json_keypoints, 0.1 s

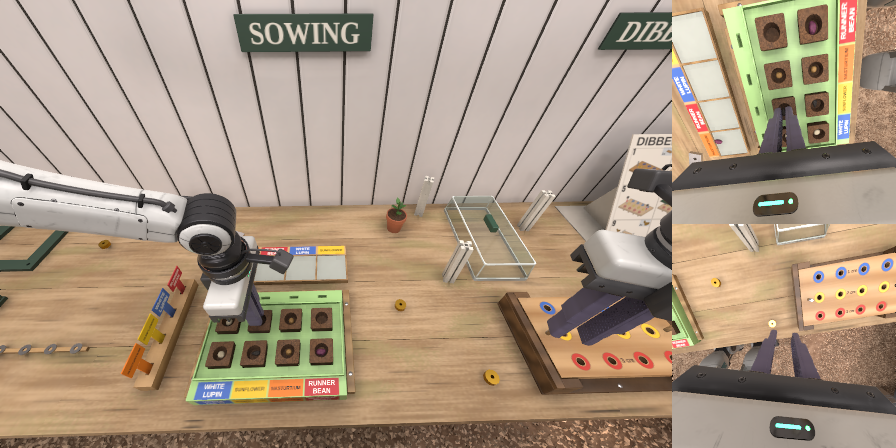R 299 -330 195, 0 0 -100, -28 -96 0, 27. L 379 157 63, 0 0 -100, -100 -3 0, 7. Base. Head 0 46. Camera 151 0 561, 69 0 -72, 0 -100 0
{"right": {"points": [299.2, -329.9, 315.0, 305.6, -307.5, 195.0, 292.6, -352.9, 195.1]}, "left": {"points": [379.2, 157.6, 183.4, 365.6, 156.9, 63.4, 393.1, 157.6, 63.4]}, "base": [0.0, 0.0, 0.000], "head": [-0.001, 0.802]}

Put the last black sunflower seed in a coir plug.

{"right": {"points": [299.1, -329.8, 315.1, 305.7, -307.4, 195.0, 292.7, -352.8, 195.1]}, "left": {"points": [379.8, 157.5, 183.4, 357.4, 156.5, 63.4, 401.8, 157.9, 63.3]}}
